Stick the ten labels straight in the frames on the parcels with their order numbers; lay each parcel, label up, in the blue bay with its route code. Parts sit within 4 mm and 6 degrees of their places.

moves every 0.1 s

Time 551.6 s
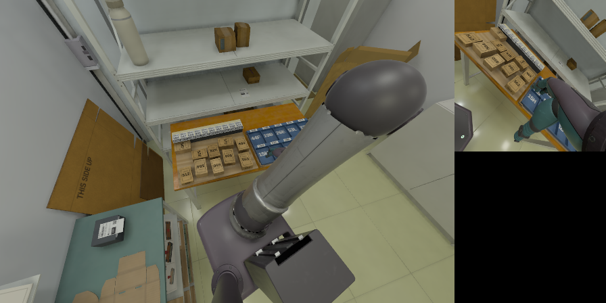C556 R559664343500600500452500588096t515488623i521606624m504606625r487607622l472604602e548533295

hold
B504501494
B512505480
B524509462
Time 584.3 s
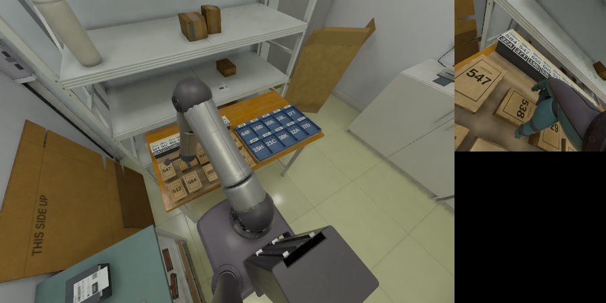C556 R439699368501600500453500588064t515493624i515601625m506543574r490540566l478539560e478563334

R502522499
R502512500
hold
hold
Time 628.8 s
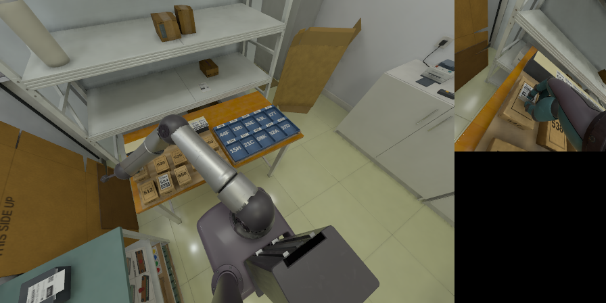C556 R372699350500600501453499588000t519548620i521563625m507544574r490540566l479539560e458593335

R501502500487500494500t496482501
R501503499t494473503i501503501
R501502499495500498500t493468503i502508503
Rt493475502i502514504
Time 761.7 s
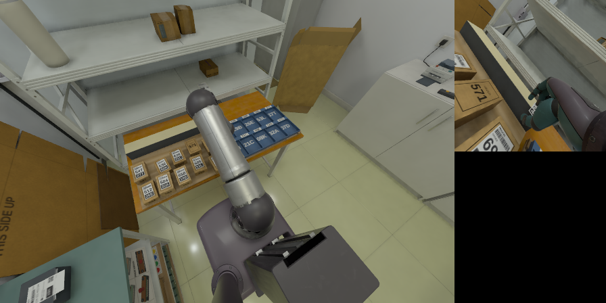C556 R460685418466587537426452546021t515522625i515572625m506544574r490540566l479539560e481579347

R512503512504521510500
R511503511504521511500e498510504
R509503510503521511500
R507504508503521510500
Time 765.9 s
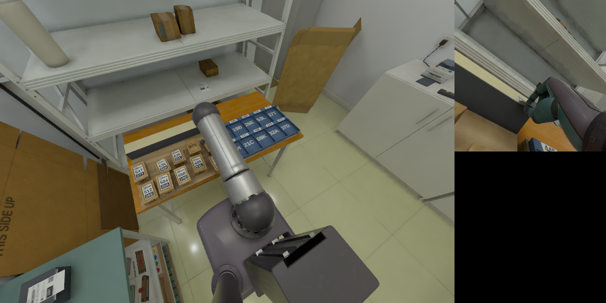C556 R460692436466571562466429562000t516540624i517555624m506544569r490541561l479540555e481596353

R500478500
R500464500t500502499
R500458499i500499500
R495461490498501500500t500502500
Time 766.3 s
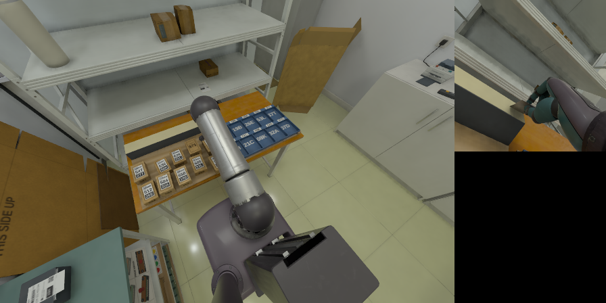C556 R460681436466571562466429562000t516541623i517554625m506544569r490541561l479540555e481588351

R488470476496501500500
R480481459494502500500
R475491446493503499500t500502499i500498499e479470471
R473498439492504499500i500497499e476474468
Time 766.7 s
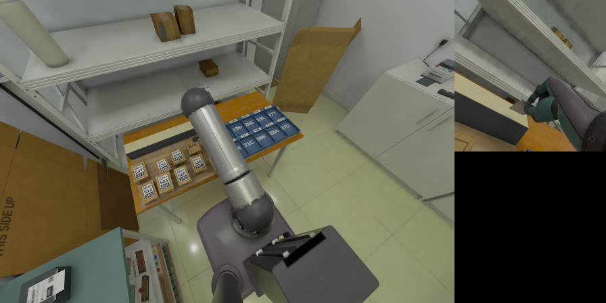C556 R455675425468574559467433566000t516541624i517554625m506544569r490541561l479540555e478576344

R472503436491504499500
R473506438491504499500
R475511442492503499500i500498500
R480511454494502499500
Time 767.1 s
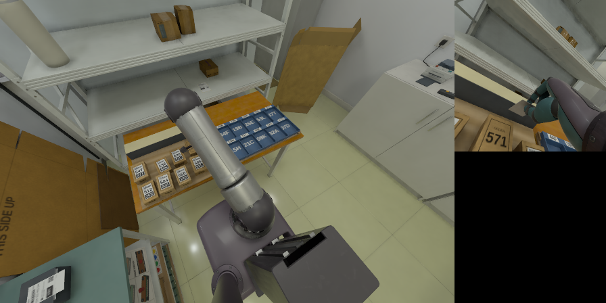C556 R446677405471580553470440574000t515541623i516554625m506544569r490541561l479540555e471569334

R489508473
R496503489
Rt500503500
R501500499
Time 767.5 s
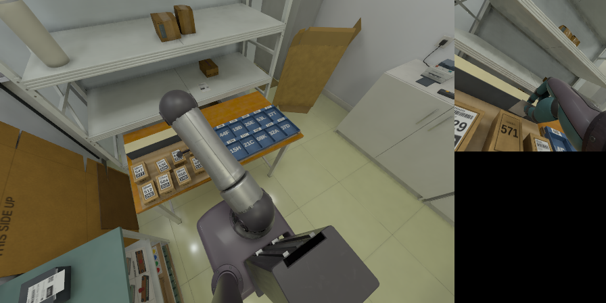C556 R443680398472582551470443576000t515541624i516554625m506544569r490541561l479540555e468569331

hold
R501501499t500504499i500497499
R501510499503498501500i501496499
R502519498505496501500
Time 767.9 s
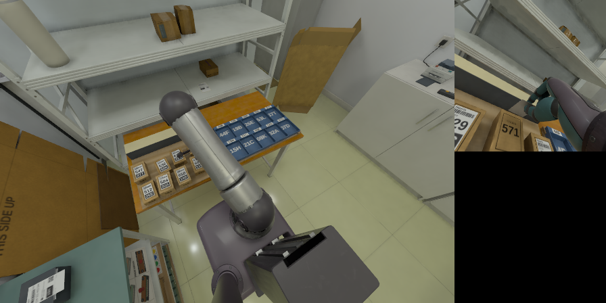C556 R443681398471581551469442575000t515542624i516554625m506544569r490541561l479540555e468570332

R505525493505497501500
R508525488
R509523485
R508522486
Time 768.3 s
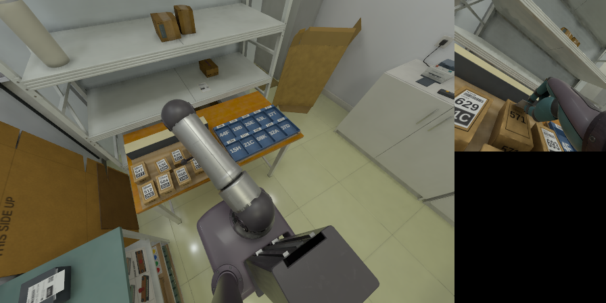C556 R445690394470579554468439572000t515542624i517554626m506544569r490541561l479540555e465579335

R506520491497500499500
R503516496493500497500
R501511500487500493500
R500506502483500491500
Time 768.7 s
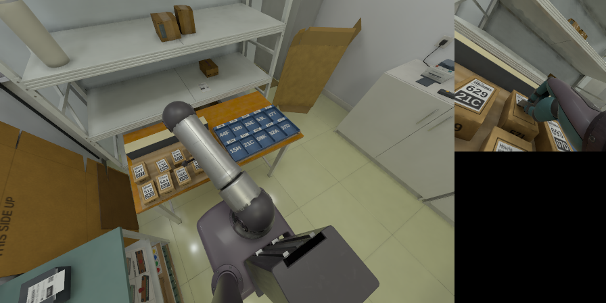C556 R446695392474585546465447577000t515542624i517554626m506544569r490541561l479540555e464581336

R499503503480500489500
R499501504479500489500
R499500504479499488500
R499499504480499489500
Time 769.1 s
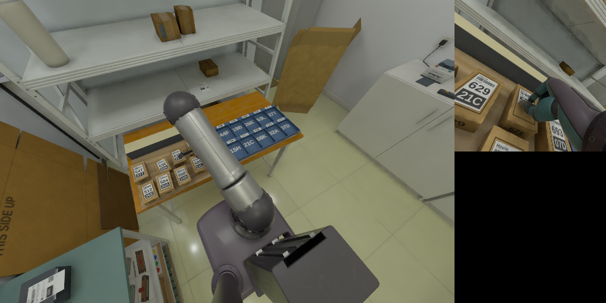C556 R445696393485596525460471587000t515543624i517554626m506544569r490541561l479540555e469572334

R500499503486500492500
R501500501492500495500
R501500500
hold
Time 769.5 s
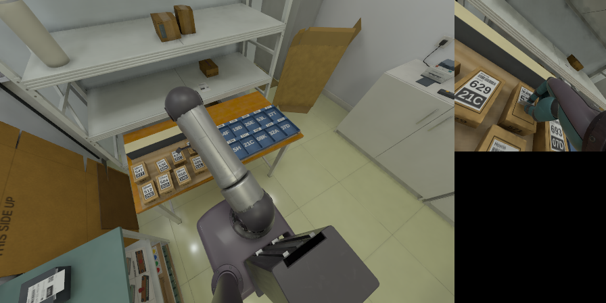C556 R445696393491598515458483589000t515542624i517554626m506544569r490541561l479540555e471568333

hold
hold
R499498503497494498500t500501500i500498499
R498496505494489495500t500501500i500499500
R498497506495489495500t501498500i500502500
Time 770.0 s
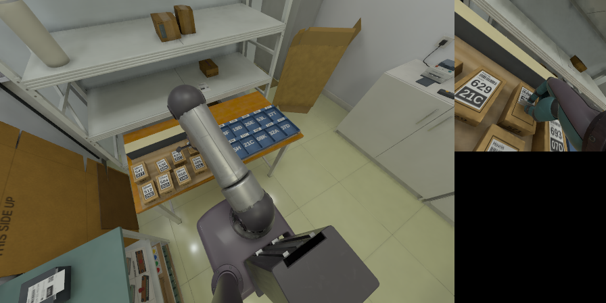C556 R445696394493599512453486587000t515542624i516554626m506544569r490541561l479540555e474567335

R499498505497493497500t501496500i500505500
R499499503498497499500t500492500i499507500m500500501r500500501l500500501
R500500502t500491500m500500502r500500502l500499502
R500500501498500499500t500492500m500500502r500499503l500499503
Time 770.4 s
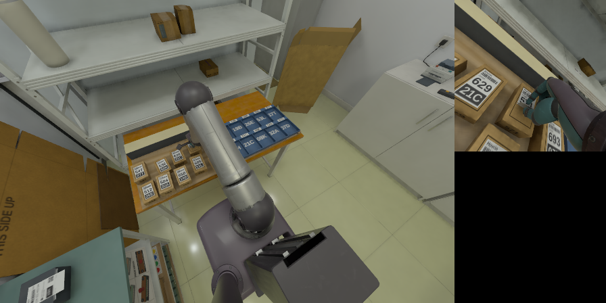C556 R444696395495600508448491585001t515536624i516560626m506544569r490541561l479540556e478566337

Rt500494500m500500502r500499503
R500500500498500499500m500500502l500500502
Rm500500502r500500502
R501499500t500499500m500500502
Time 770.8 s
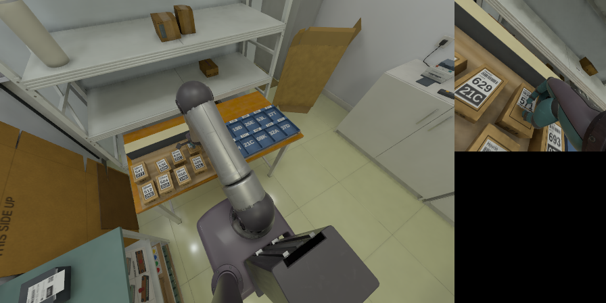C556 R444696395497600506448493585009t515529624i516562626m506544572r490540565l478539559e478566338

Rt500501500m500500502
hold
hold
Rt500502500
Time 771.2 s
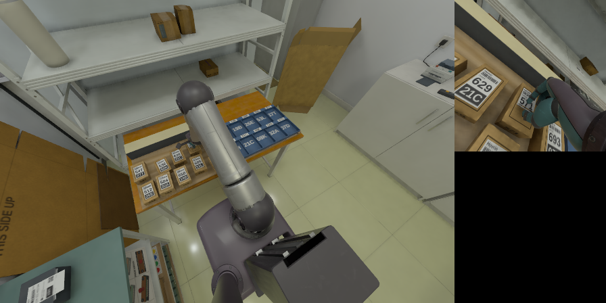C556 R444696395497600506447493585008t515530624i516562626m506544574r490540566l478539559e479566338

hold
Rt499502500
R502500500t499502500
hold
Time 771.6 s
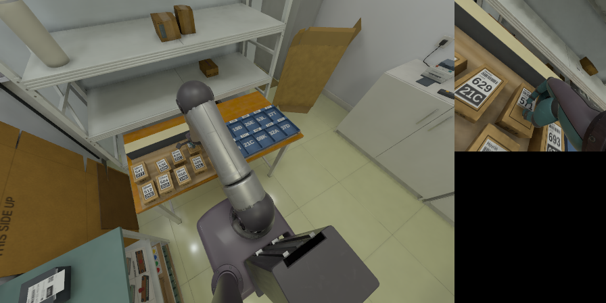C556 R444696395497600506447493585006t515532624i516562626m506544574r490540566l478539559e479566338

hold
hold
Rt498497500i503501500
Rt498494500i504502500
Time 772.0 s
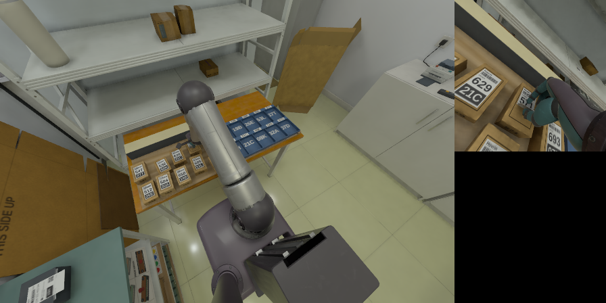C556 R444696395497600506447493585005t515533624i516562626m506544574r490540566l478539559e479566338

Rt498492500i504502500
Ri503501500
Rt500497500
Rt501502500
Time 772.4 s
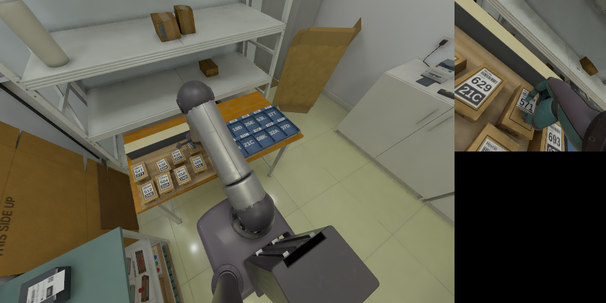C556 R444696396497600506448493585013t514526624i521563626m506544574r490540566l478539559e479566338

Rt502506499
Rt503511499
Rt504512499
Rt504510499
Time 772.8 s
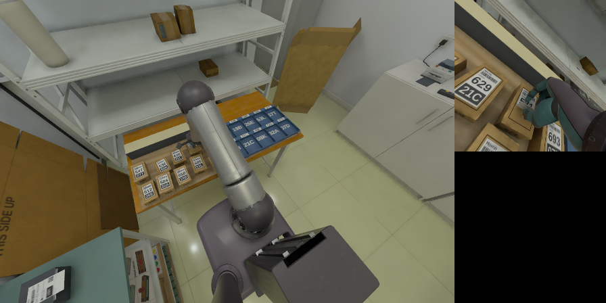C556 R444696395497600506447493585004t516534623i521563626m506544574r490540566l478539559e479566338

Rt503504500
Rt500496501
Rt498488502
R501499499t496481501
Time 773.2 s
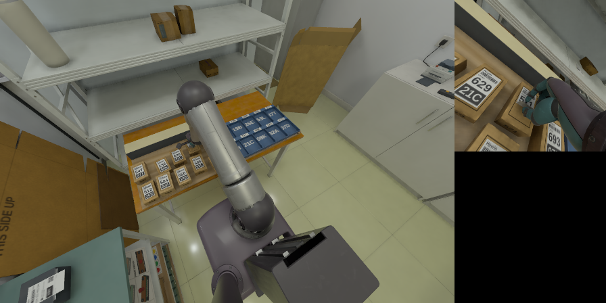C556 R444696396496600506447493585004t518534624i521563626m506544574r490540566l478539559e479566338

R500500499497501498500t495479500
R499500500491501494500t496483499
R499501500487501492500t498493500
R500502501486501492500t501509500
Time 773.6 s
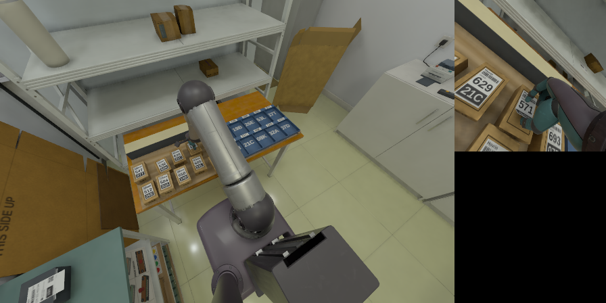C556 R444697395501600498448502586024t513514624i521563625m506544574r490540566l478539559e480566338

R501503500489500493500t503521500
R501504499493500496500t504522499i500502500
Rt504523497
Rt505521495i499503500
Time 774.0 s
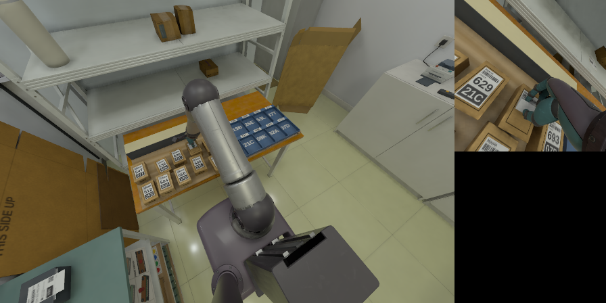C556 R443696396507599489449513585005t515534625i521563625m506544574r490540566l478539559e482566340

Rt505516495
Rt505510495
Rt499492500i500498501
Rt497475500i501496501
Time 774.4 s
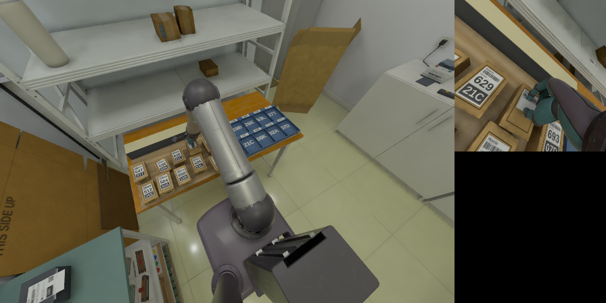C556 R444696396507599488449513585004t515535624i521564625m506544574r490540566l478539559e482566341

Rt496464500i501495501
Rt496469499i501499501
Rt497479498i501504501
Rt496484497i501514503
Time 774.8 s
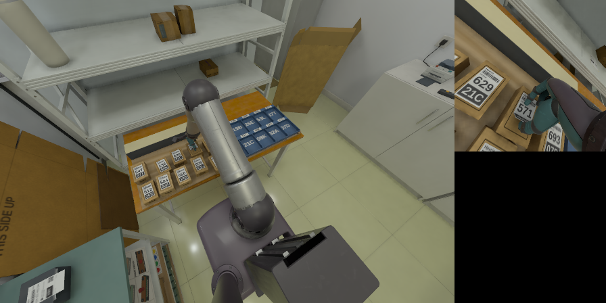C556 R444697395507599488449513585028t514505624i521553623m506544574r490540566l478539559e482567340

Rt494487497i500514503
Rt493492498i499515503
Rt497503500i498516503
Rt501506501i498517503
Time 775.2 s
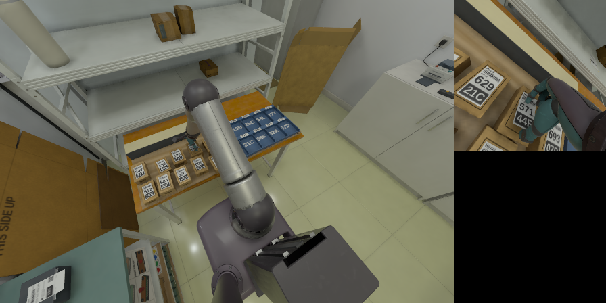C556 R444697395507599488449514585041t507495622i520559624m506544574r490540566l478539559e482567341

Rt503507501i499518503
Rt503506501i501518503
Rt502504501i503518503
Ri505517503
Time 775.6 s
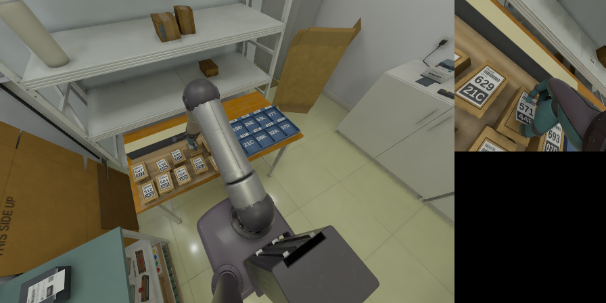C556 R444696395507599488449514585035t510503623i520563625m506544574r490540566l478539559e482567341

Ri506515503
Ri505513502
Ri502511502
Ri499510502
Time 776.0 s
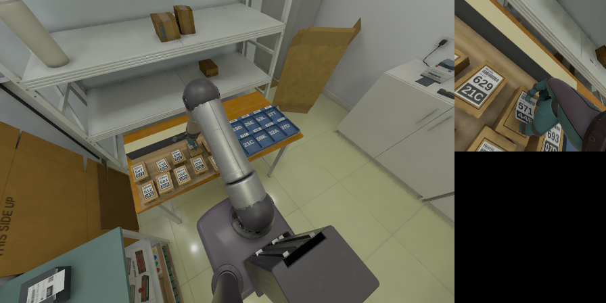C556 R444696396507599488449513585035t511504624i524564625m506544574r490540566l478539559e482566341

Ri496506502
Rt498490500i495503502
Ri495501501
Ri497503502
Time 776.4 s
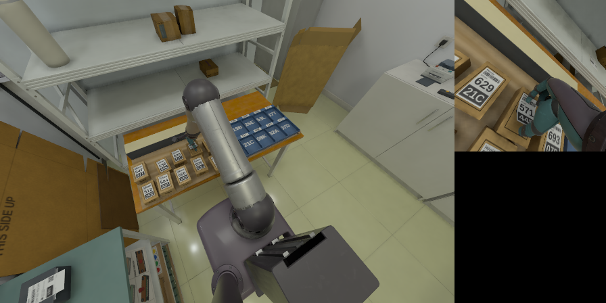C556 R443696396506599489449513585042t509496624i519562625m506544574r490540566l478539559e482566341

Ri500505502
Ri504508502
Ri505510501
Ri506510500
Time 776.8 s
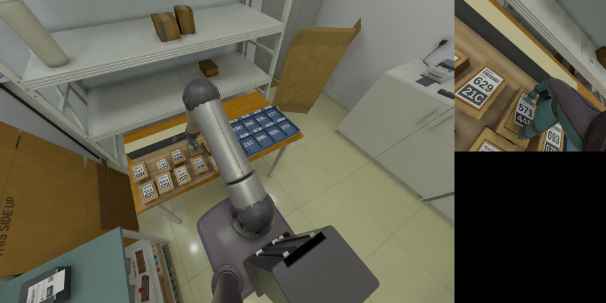C556 R443696396507599489449513585044t509493624i521562625m506544574r490540566l478539559e482566341

Ri506510500
Ri505510501
Ri501509502
Ri497503502
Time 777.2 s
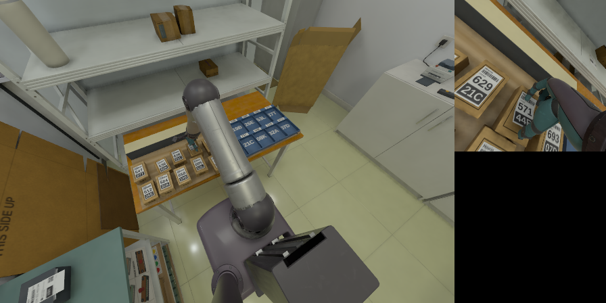C556 R444696396507599488449513585046t509493624i524565624m506544574r490540566l478539559e482567340

Ri496497501
Ri496492500
Ri496492500
hold
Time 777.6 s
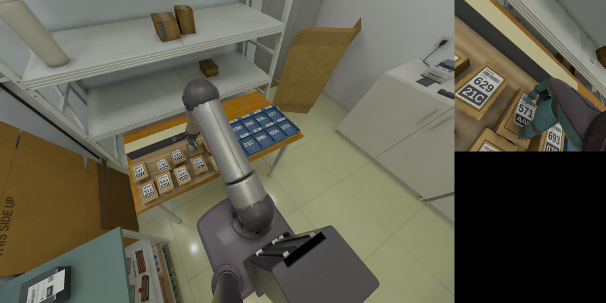C556 R443697396507599489449513585043t509493624i520559624m506544574r490540566l478539559e482567340

R503503498i499502502
Ri503511503
Rt498491497i498508500
Rt498489497i497508500
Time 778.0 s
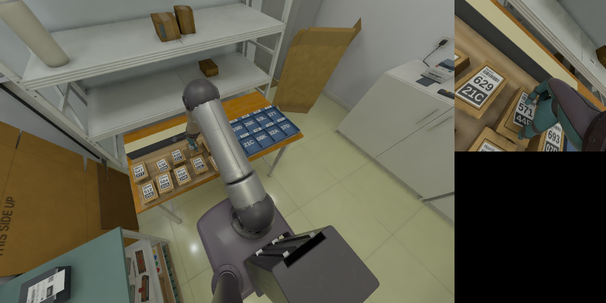C556 R444697395507599488449514585043t508492623i519557624m506544574r490540566l478539559e482567341

Ri496508499
Ri498508499
hold
Ri498511501
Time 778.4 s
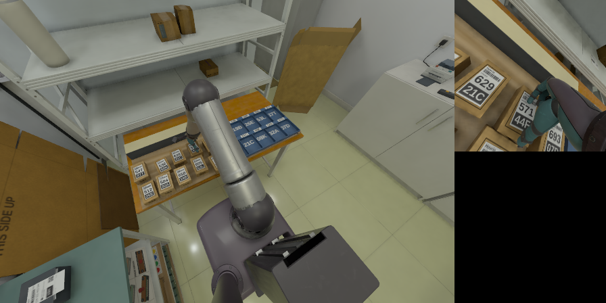C556 R444697395507599488449514585054t507483620i517560621m506544574r490540566l478539559e482567341

Ri497514502
Ri498515503
Ri500510503
Ri503503503
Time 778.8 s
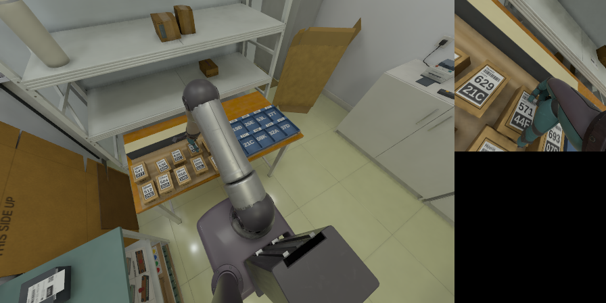C556 R444697395507599488449514585057t507483620i516566622m507544574r490540566l478539559e482567341

Ri504498502
Ri503494502
Ri501494501
Ri499496501
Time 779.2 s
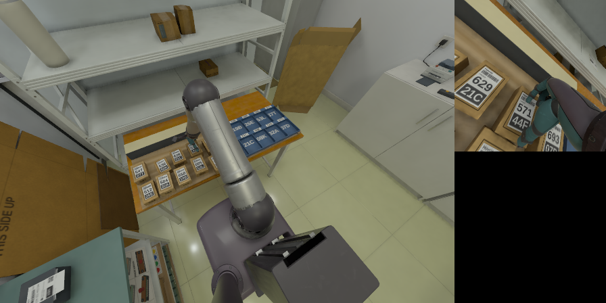C556 R444697396507599489449513585055t507483620i519562624m506544574r490540566l478539559e482567340

Rt507511504i496511502
R503497496502499501500t508522504
R506491495504499502500
R507490494508499505500t503514501i498510501
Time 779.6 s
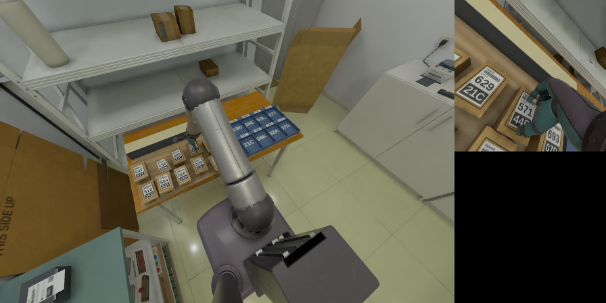C556 R444696395506599490448512585040t514501624i516569625m506544574r490540566l478539559e482565340

R507491493511499506500t501511500
R506495492509499506500t500511500
Rt500511500
R503500498t500502500i500498500
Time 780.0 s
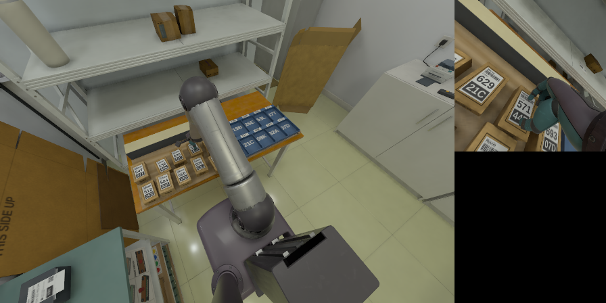C556 R446694393500600500447500585029t515514625i515572625m506544574r490540566l478539559e482563337

R501501499t501514498i502485497m500500498r500500499l501500499
R501502499t500505500i500501500m499500500r499500500l501500501
Rt500504500m500500501
Rr500500501
